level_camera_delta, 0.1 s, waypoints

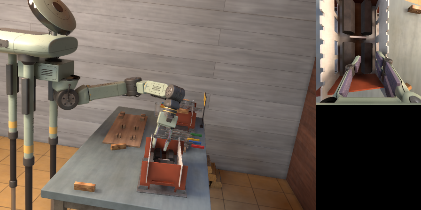R 69 544 1320, -18 94 -30, -98 -18 3, 41. Base. Camera 659, 3 26 96, 99 -11 0

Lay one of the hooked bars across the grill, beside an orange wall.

R499480500500500500500 B500500500
